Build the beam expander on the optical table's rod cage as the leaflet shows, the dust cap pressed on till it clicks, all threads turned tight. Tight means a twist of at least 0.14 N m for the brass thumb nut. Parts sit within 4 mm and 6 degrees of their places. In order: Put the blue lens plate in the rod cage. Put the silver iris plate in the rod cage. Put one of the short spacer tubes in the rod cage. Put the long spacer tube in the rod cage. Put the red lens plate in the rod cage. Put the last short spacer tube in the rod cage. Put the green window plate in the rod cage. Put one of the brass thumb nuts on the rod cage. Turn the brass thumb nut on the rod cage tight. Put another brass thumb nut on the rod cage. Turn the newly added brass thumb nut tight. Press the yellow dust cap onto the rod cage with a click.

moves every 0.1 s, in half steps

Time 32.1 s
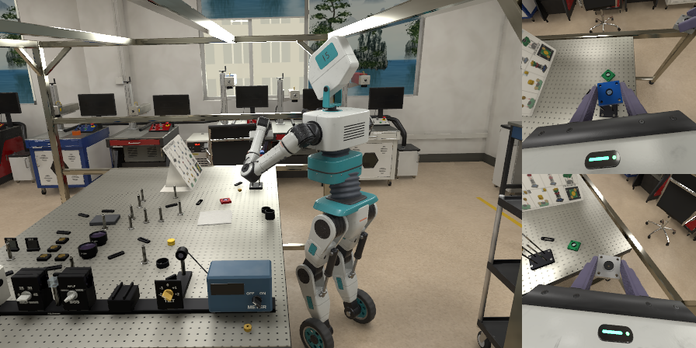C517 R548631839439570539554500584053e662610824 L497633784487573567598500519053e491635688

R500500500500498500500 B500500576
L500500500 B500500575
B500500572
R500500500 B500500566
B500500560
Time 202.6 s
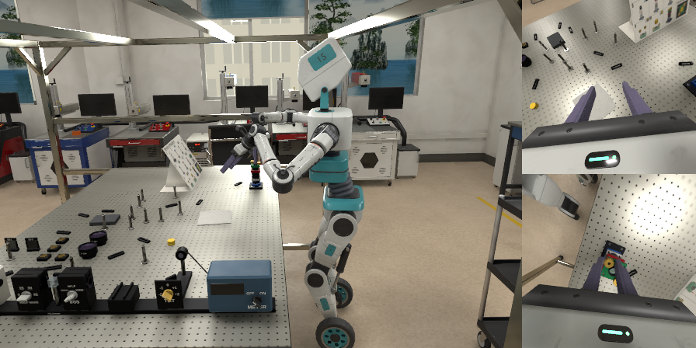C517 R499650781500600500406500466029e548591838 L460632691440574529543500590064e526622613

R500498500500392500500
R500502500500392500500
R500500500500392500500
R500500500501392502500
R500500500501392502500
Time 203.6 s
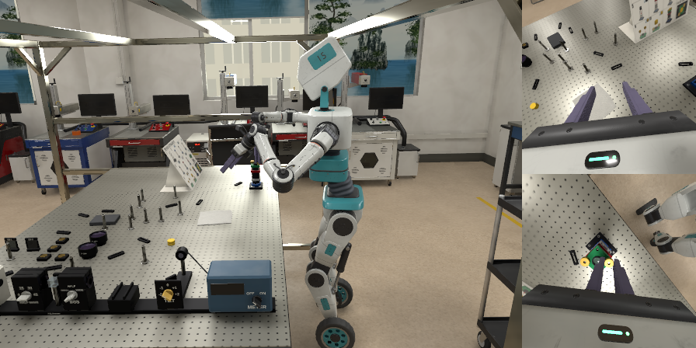C517 R499649781500600499563500422021e548591837 L460632691439574529543500590064e526621613

R501500502500550500500
R501500502500590500500
R500500500500606500500
R500500500500608500500e501496502
R500500500499608498500
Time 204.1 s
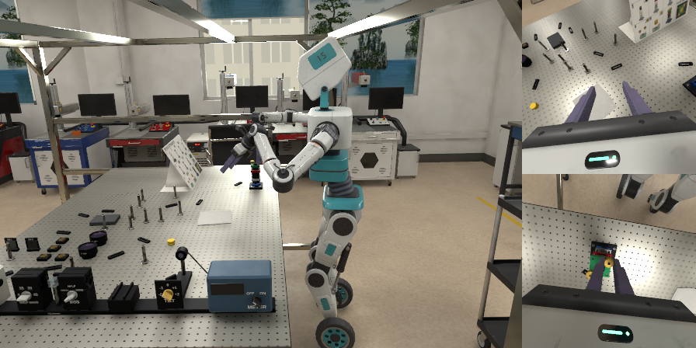C517 R499649781499600500490500401021e548591837 L460632691439574529543500590064e526621613

R500500500499608498500
R500500500500608500500
R500500500500608500500
R500500500500608500500
R500500500500608500500e503498503
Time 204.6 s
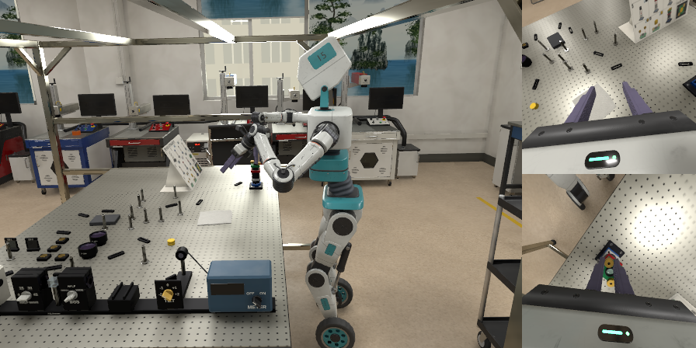C517 R499650781500600500409500458021e548592837 L460632691439574529543500590064e526621613

R500500500499608498500
R500500500499608498500
R500500500500608500500
R500500500500608500500
R500500500500608500500
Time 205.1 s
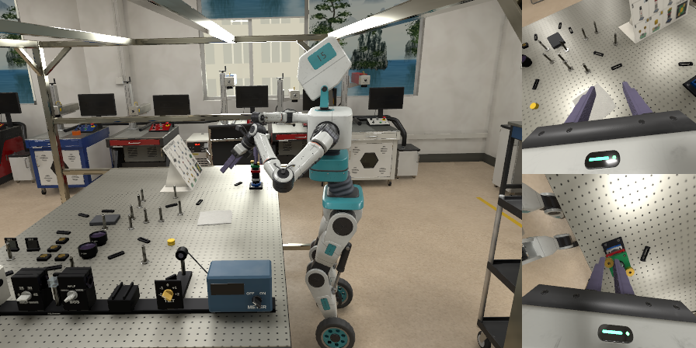C517 R499650781500600500418500557021e548592837 L460632691439574529543500590064e526621613

R500500500500608500500e503496503
R500500500500608500500
R500500500500608500500
R498500501500608500500
R498500501500608500500
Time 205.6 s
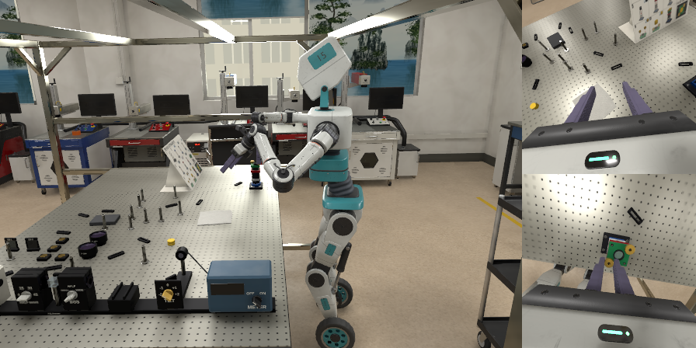C517 R499650781500600500507500600021e548592837 L460632691439574529543500590064e526621613

R498500501500608500500
R498498501500608500500e503498503
R498498501500608500500
R498498501500608500500
R498498501500608500500
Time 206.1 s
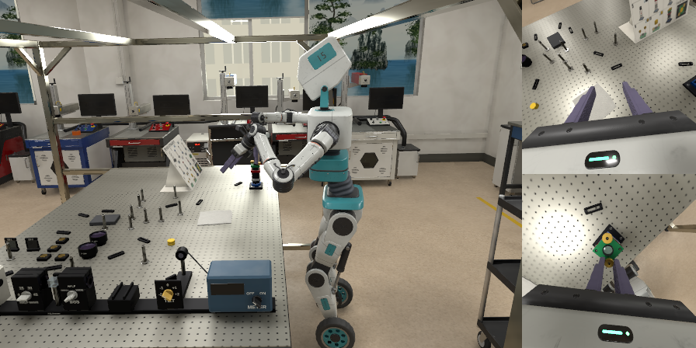C517 R499650781500600500589500545021e548592837 L460632691439574529543500590064e526621613

R498498501500608500500
R498498501500608500500e503496503
R498498501500600500500
R500498503500562500500
R501498502500522500500
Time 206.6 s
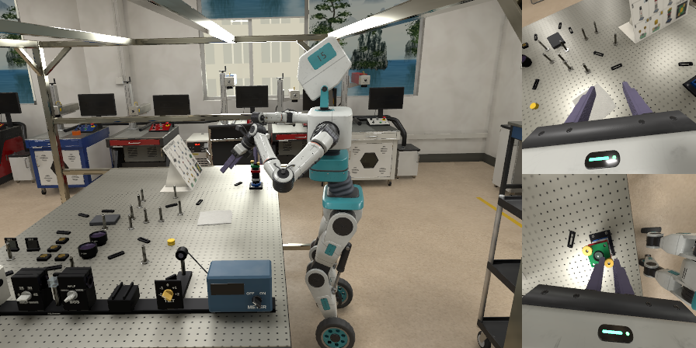C517 R499650781500600500591500459021e548592837 L460632691439574529543500590064e526621613

hold
hold
R500498500500494500510
R500498500500482500508
R501498502500446500500
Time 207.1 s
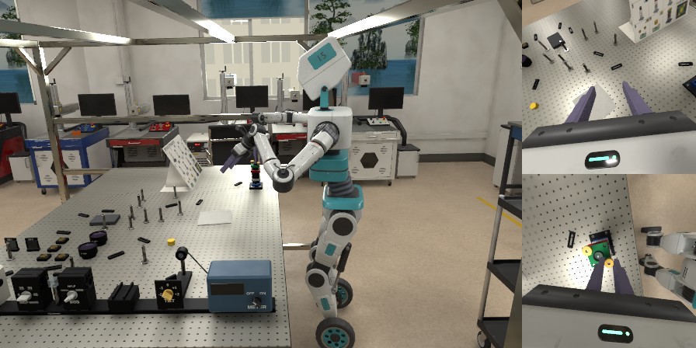C517 R499650781500600500593500463022e548592837 L460632691439574529543500590064e526621613

R501498502500410500500
R500500500500396500500
R499502498500394500500
R500502500500394500500
R500500500501394502500
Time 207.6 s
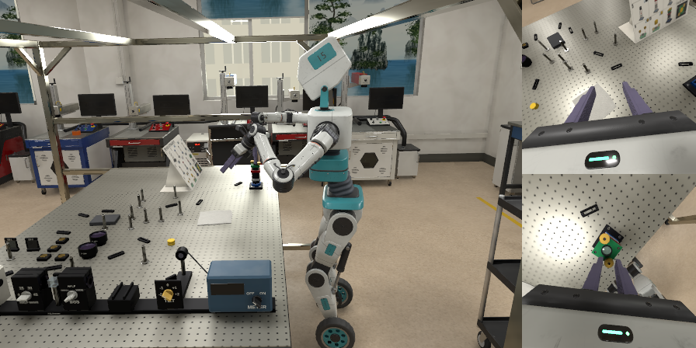C517 R499650781500600500584500554029e548592837 L460632691439574529543500590064e526621613

R500500500500394503500
R500500500500394500500e503494503
R500500500500394500500
R500500500500394500500
R500500500500394500500
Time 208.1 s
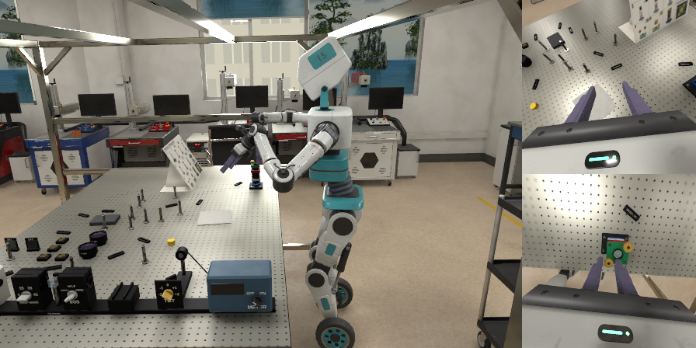C517 R499650781500600500498500600029e548592837 L460632691439574529543500590064e526621613

R500498500500394500500
R500498500500394500500
R500500500500394500500
R500500500500394500500
R500500500500394500500
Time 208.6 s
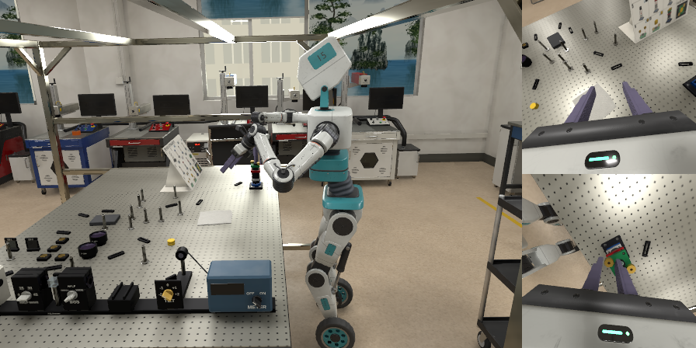C517 R499649781500600500414500551029e548592837 L460632691439574529543500590064e526621613

R500500500500394500500e503496503
R500500500500394500500
R500500500500394500500
R500500500500394500500
R500500500500394500500
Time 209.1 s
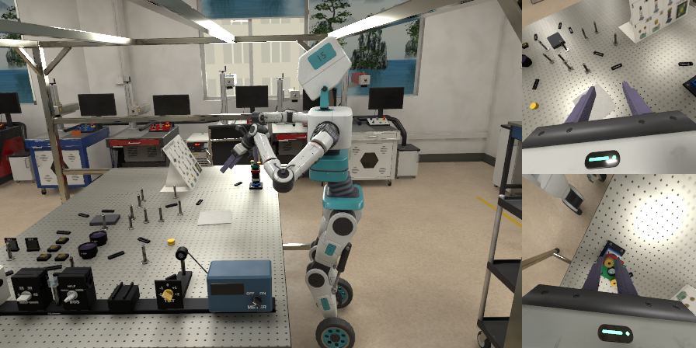C517 R499649781500600500412500453029e548591837 L460632691439574529543500590064e526621613

R500500500500394500500
R500500500500394500500
R500500500500394500500e501494502
R500500500500394500500
R498500501501394502471
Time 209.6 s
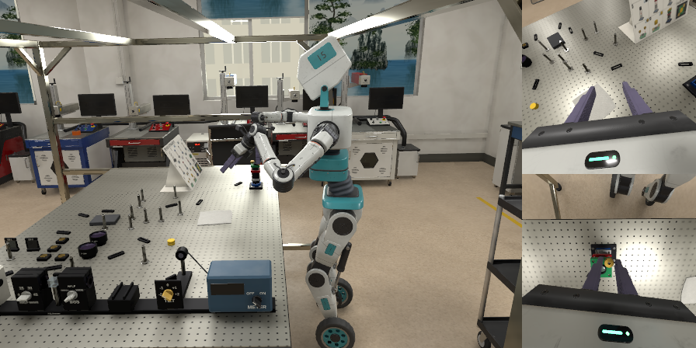C517 R499649781500600499494499400029e548591837 L460632691439574529543500590064e526621613

R500502500501394502500
R500500500500402500500
R500500500500446500500
R500500500500498500500
R500500500500550500500
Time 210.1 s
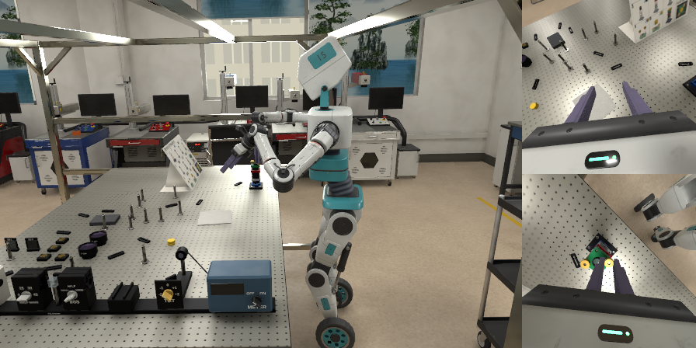C517 R499649781500600499553500415021e548591837 L460632691439574529543500590064e526621613

R500500500500588500500
R500500500500604500500
R500500500500608500500e501496502
R500500500500608500500
R500500500499606498500
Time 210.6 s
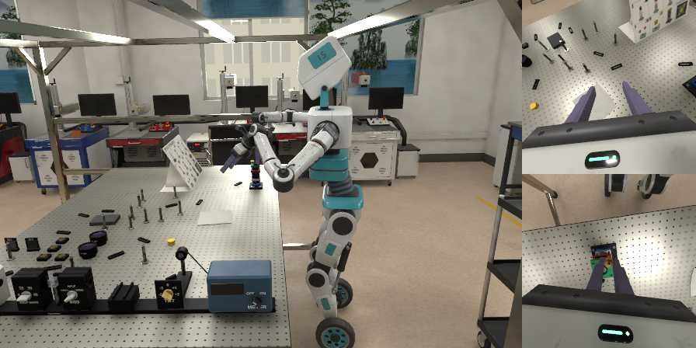C517 R499650781499600500461500408021e548591837 L460632691439574529543500590064e527621613

R500500500499606498500
R500500500500606500500
R500500500500606500500
R500500500500608500500e501498502
R500500500500608500500
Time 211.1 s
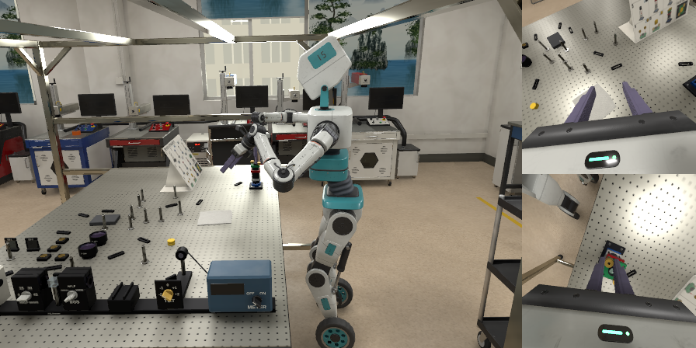C517 R499650781500600500401500485021e548591837 L460632691439574529543500590064e527621613

R500500500500608500500
R500500500500606500500
R500500500499606498500
R500498500499608498500e503496503
R500498500500608500500
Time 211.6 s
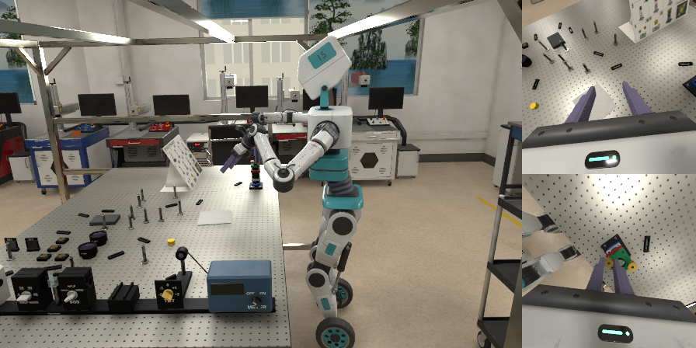C517 R499650781500600500436500577021e548591837 L460632691439574529543500590064e527621613

R500498500500608500500
R500498500500608500500
R500498500500608500500
R500498500500610500500
R500500500500610500500e503498503
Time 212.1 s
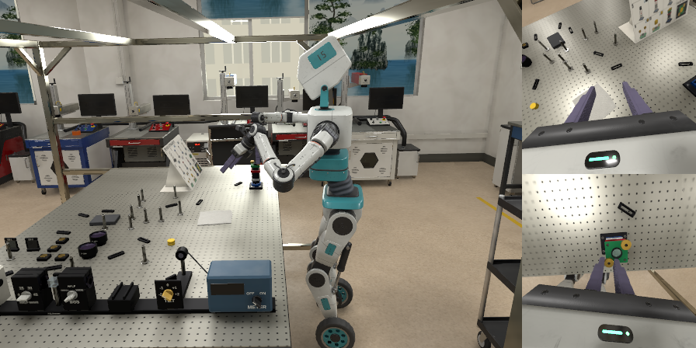C517 R499650781500600500532500595021e548592837 L460632691439574529543500590064e527621613

R500500500500608500500
R500500500500606500500
R500500500500600500500
R500500500500564500500
hold
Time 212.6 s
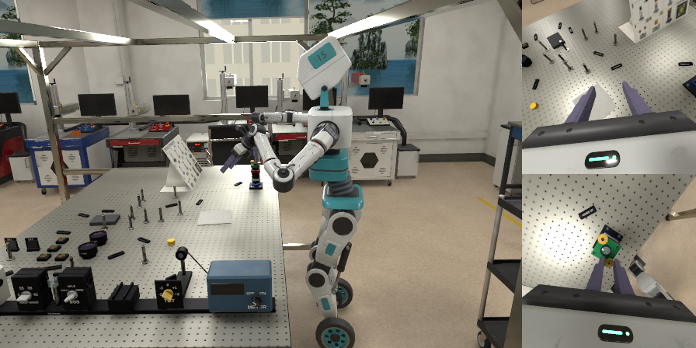C517 R499649781500600500593501536021e548592837 L460632691439574529543500590064e526621613

hold
R500500500500502500500
hold
hold
R500500500500530500500
R500500500500554500500
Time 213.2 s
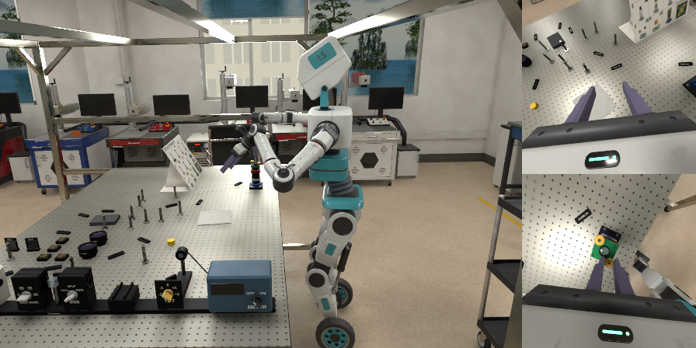C517 R499649781500600500598500520021e548592837 L460632691439574529543500590064e526621613

R500500500500540500500
hold
hold
R500500500500528500500e503496503
R500500500500552500500
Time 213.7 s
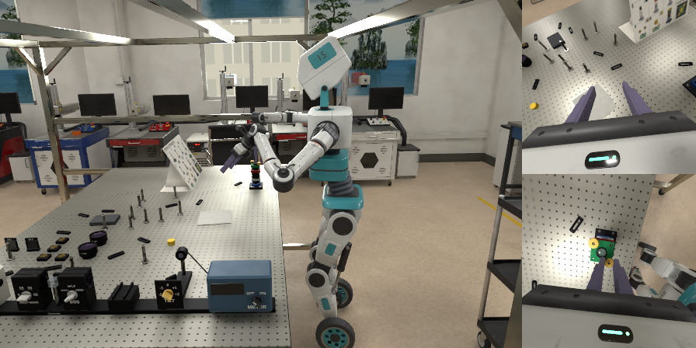C517 R499649781499600500600501495020e548592837 L460632691439574529543500590064e527621613

R500500500500538500500
R500500500499516498500
hold
hold
R500500500500502500511
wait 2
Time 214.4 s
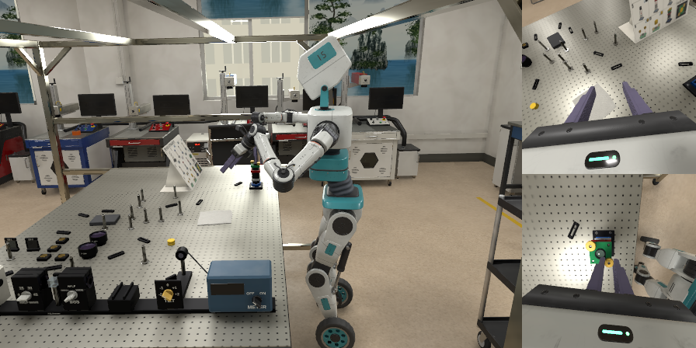C517 R499649781500600500599500484020e548592837 L460632691439574529543500590064e527621613

hold
hold
hold
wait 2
R498480501 L491506487500498500487
R500462503 L481512472500496500500
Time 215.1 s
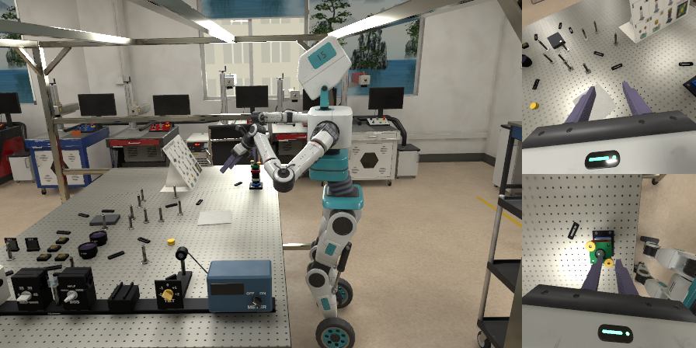C517 R499648781500600500599500483031e548591837 L459632690439574528542500591064e527621612

R498460504503492503500 L468518454501492502500
R495466507507484505500 L458526439501488502500
R492476509509476508500 L449532425500488503500
R489486512512470511500 L443536418500486503500
R488494513513466510500 L443534415500486503500
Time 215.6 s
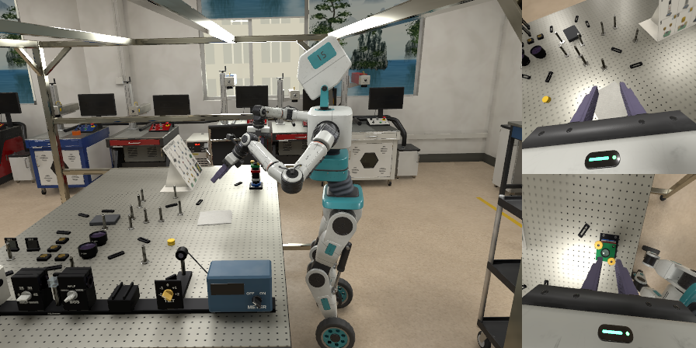C517 R497640783493600506600507501031e548587837 L447640672436573522533500594051e535619604

R486494515513466510500 L443534415500486503500
R486494515512468511500 L441536416500484503500
R488494513512468511500 L441536416500484503500
R488494513512466511500 L443536415500484503500
R488494513512466511500 L443536415500486503500
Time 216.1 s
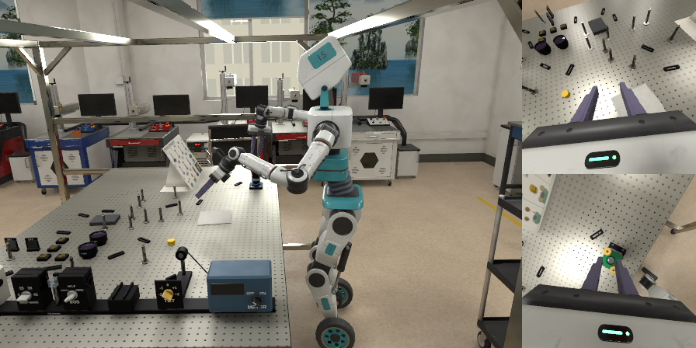C517 R494638787480597513593515534031e550586839 L431650648432572513519500598051e540619601

R486494512513468510500 L443534415500486503500
R486494512513468510500 L443534415500484503500
R486494512512466511500 L443536418500484503500
R486492512512466511500 L443536418500486503500
R488492510512468511500e520494514 L443534418500486503500
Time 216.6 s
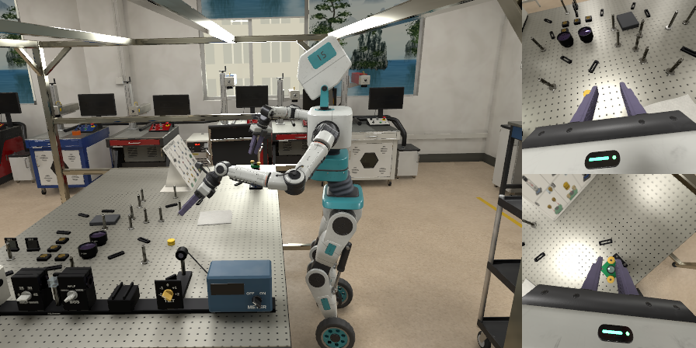C517 R490636790465592516575517563031e554585842 L416660624430571504506500600051e536621605

R488492510512468511500e526490518 L444536419500484503500
R488494510512466511500e524500516 L450540429500486503500
R488492510512466511500e527504516 L460540444500488503500e470506533
R488494510512466511500e527504516 L477538470
R488494510512468511500e530504517 L491536492e492514515
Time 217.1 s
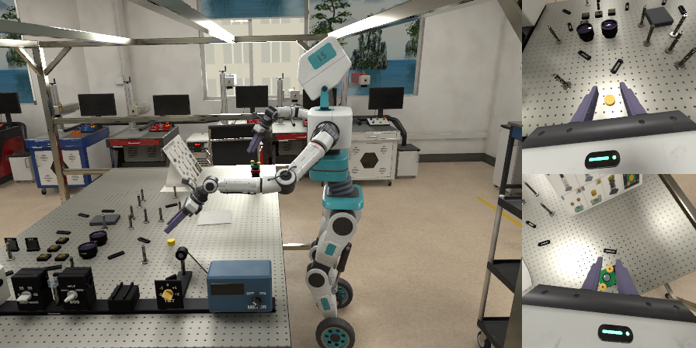C517 R486634793451586513549515586031e561585847 L405671606429570497495499600051e528623613

R487492509512468511500e531502518 L497518500
R488492508512466511500e531506515 L500510503
R488492508512466511500e536502517
R489494509512468511500
R488492508512468511500
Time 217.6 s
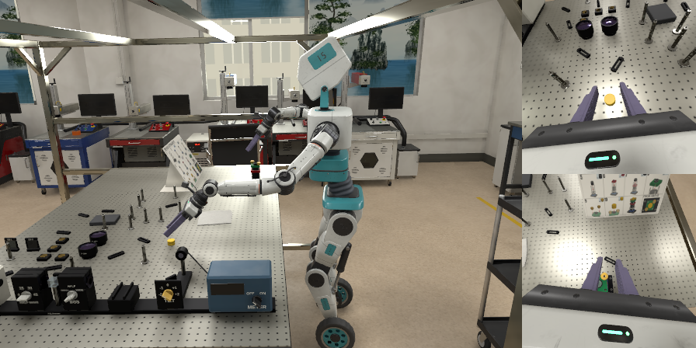C517 R483632795439579505518508598031e570586851 L404674606428569497495500600051e528624614

R489494509512468511500
R491494508511472509500
R494494505507478508500
R496498501504488505500
hold
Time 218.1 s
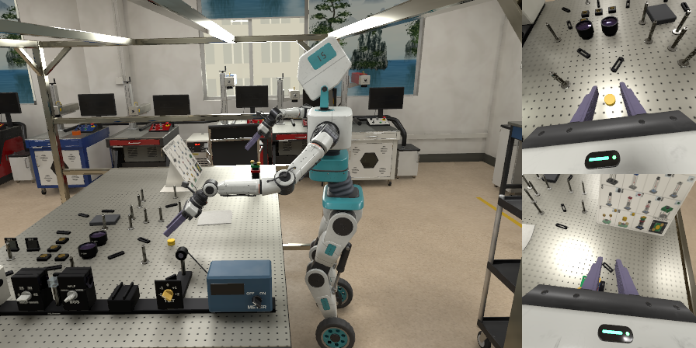C517 R481631797433574496495500600031e577587854 L404673606428569497495500600051e528624614

hold
hold
L503514497
L505528496
L505536496
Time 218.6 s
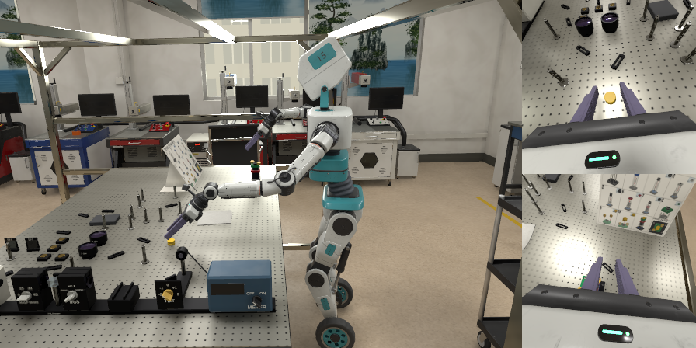C517 R481631797433574496495500600031e577587854 L405677606428569497495500600051e528625614

L503534497
L502530499
L501526502
L500516500
hold
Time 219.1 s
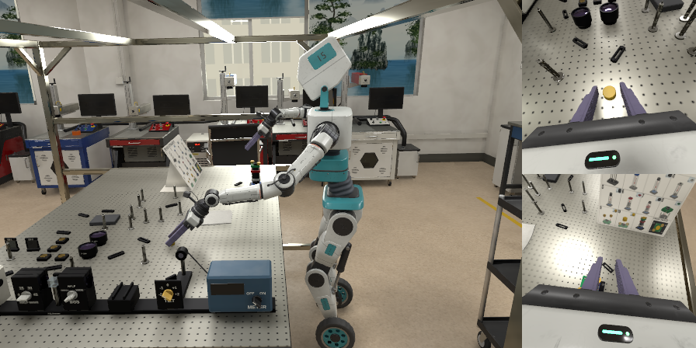C517 R481631797433574497495500600031e577587854 L405684606428569497495500600051e528627616

L500500500
L500500500500500500460
L500500500500500500460
L500500500500500500460
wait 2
L500500500500500500467
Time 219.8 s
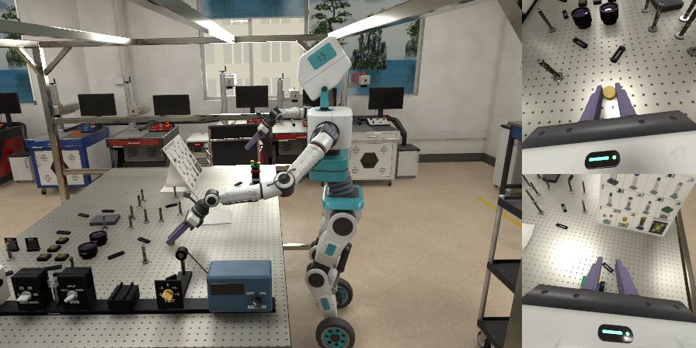C517 R481631797433574497495500600031e577587854 L405684606428569497495500600029e528627616

hold
hold
L500480500
L501458502
L508440512500502500500
L513432531500504500500
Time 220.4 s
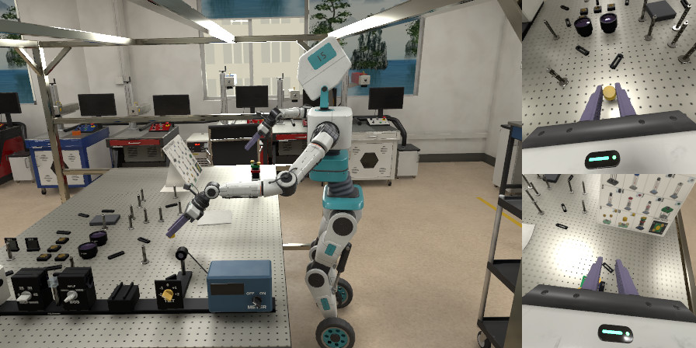C517 R481631797433574496495500600031e577587854 L406674608428569497496500600029e529625613

L526438554500510500500
L537446577500516500500
L543452590502518499500
L545456593502520499500
L544458594502520499500
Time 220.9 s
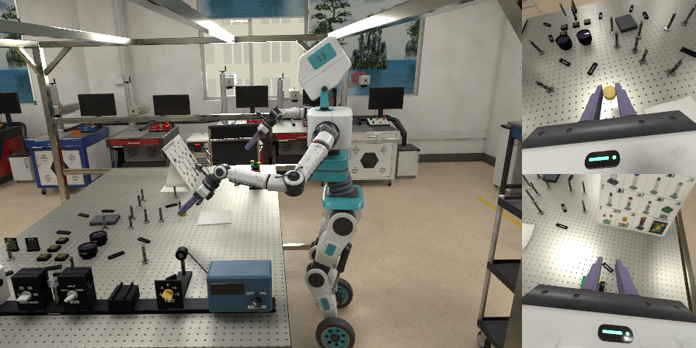C517 R481631797433574496495500600031e577587854 L416659630428569507511501599029e536622605

L542458593502518499500
L544456591502518499500
L545456593502520499500
L544456594500520500500
L544456594500518500500
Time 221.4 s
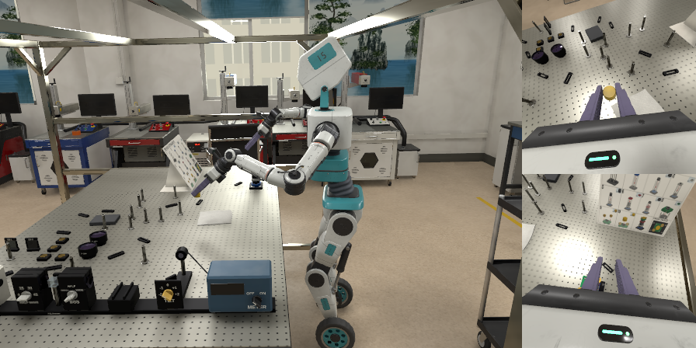C517 R481631797433574497495500600031e577587854 L428647655430569519527501596029e537621604

L545456593502518499500
L544456591502518499500
L544456591500518500500
L545460593500518500500
L547464594502518499500
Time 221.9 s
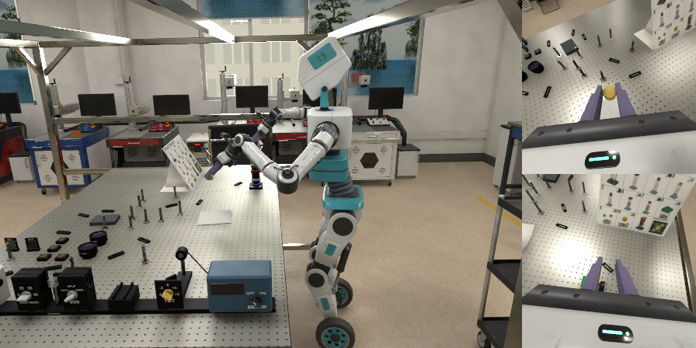C517 R481631797433574497495500600031e577587854 L441635681434569531543501590029e530621609

L548468596502520499500
L548474596500520500500
L548482599500518500500
L548488599500518500500
L549492597500520500500
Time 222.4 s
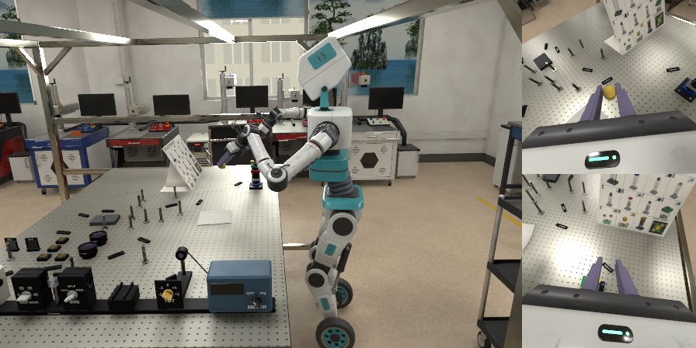C517 R481631797433574497495500600031e577587854 L454630709441569541558501581029e520623621

L550498599502520499500
L550502599502520499500
L550508599500520500500
L550510599500520500500
L549512597500518500500
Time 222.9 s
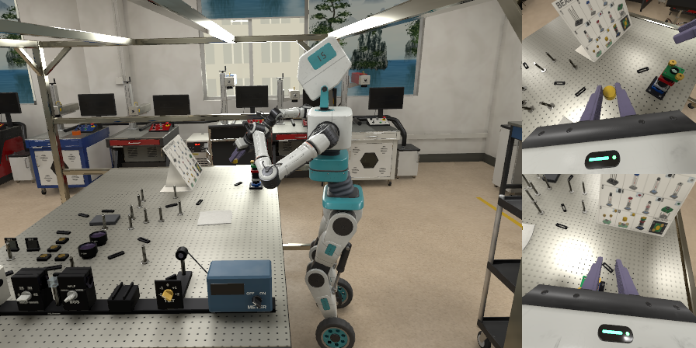C517 R481631797433574497495500600031e577587854 L467631737450570552572501569029e513626638

L551512596502518499500
L551512596503518500500
L549510597501520502500e496512572
L550510599500520500500
L552512598500518500500
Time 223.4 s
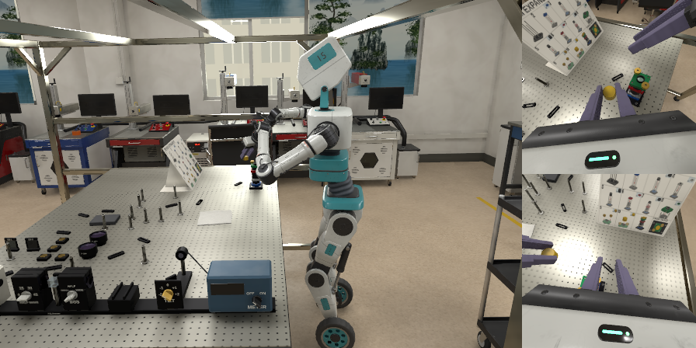C517 R481631797433574497495500600031e577587854 L481635764460570560584500555029e510628658

L551512596501518502500
L551512593503518500500
L546514584502518499500
L537520571500516500500
L522528541
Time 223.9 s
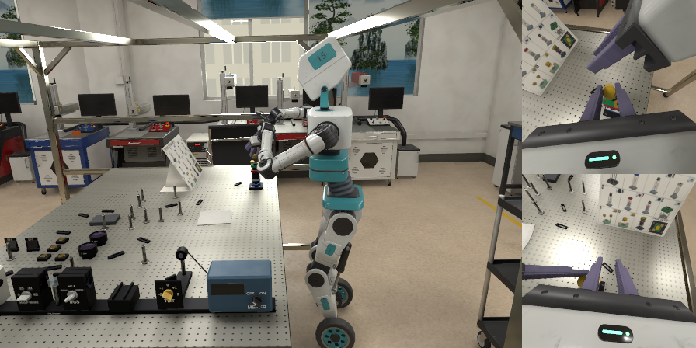C517 R481631797433574497495500600031e577587854 L493639787470570565591501542029e511627676

L509530516
L503520503
hold
hold
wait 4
L497508500
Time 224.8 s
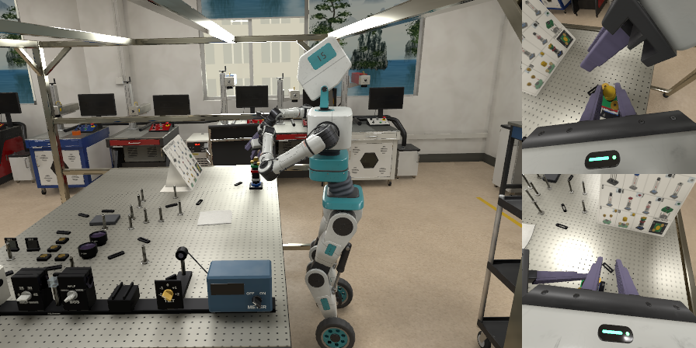C517 R481631797433574497495500600031e577587854 L493643788470569565591500542029e513629676

L497514500502500499500
L496514498503502492500
L495510497505500488500
L495508497507500486500
L497508497505500488500
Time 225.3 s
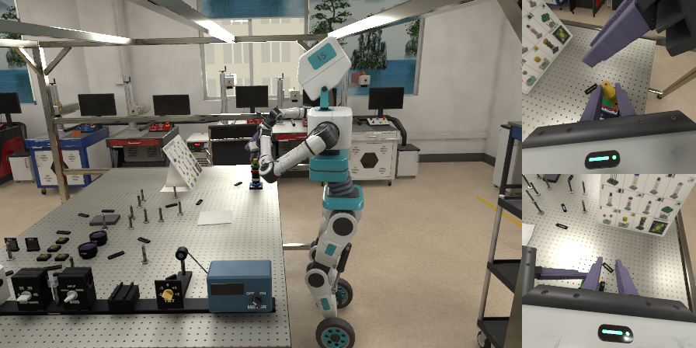C517 R481631797433574496495500600031e577587854 L492646787476569568591492541029e514632674

L500504500503500492500
L505500503
L507500502500500503500
L505502503497500505500
L505502503495500510500
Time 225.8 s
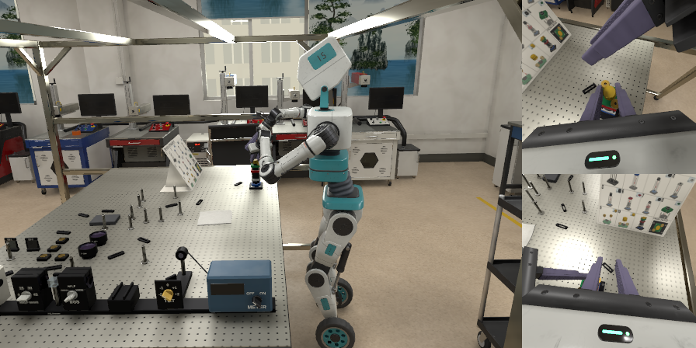C517 R480631797433574497495500600031e577587854 L493647788476569569591490541029e514632674

L504502502493500516500
L503502500495500512500
L500502500497502505500
L500502500
L500502500
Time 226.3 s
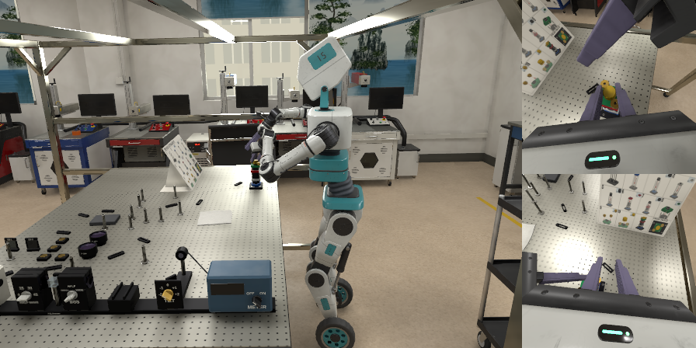C517 R481631797433574497495500600031e577587854 L493647788470569566591500541029e514631675

hold
hold
L500506500
L500510500
L499510498
L499512498
